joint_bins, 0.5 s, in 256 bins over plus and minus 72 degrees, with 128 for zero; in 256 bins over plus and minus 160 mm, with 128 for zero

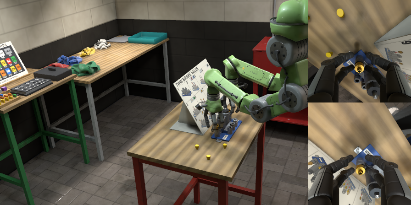R joints -3 -28 54 84 124 143 -12, 407 -183 68, 0 0 -100, -75 66 0, 27, tips 18 -22 147, 18 21 146, -18 22 147, -18 -21 147. L joints -27 -19 61 63 130 134 -64, 428 20 67, 0 0 -100, 75 -66 0, 28, tips 19 23 146, 18 -22 147, -18 -21 147, -18 21 147. Torso joints 805. Base. Camera -116 1402 882, 49 -77 -41, -86 -50 -9

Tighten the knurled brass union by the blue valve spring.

128 125 146 107 136 117 23 49 128 131 128 128 126 128 128 128 128 128 131 128 126 130 111 150 119 141 234 56 128 127 129 128 130 128 128 131 128 128 126 128 128 128 128 128
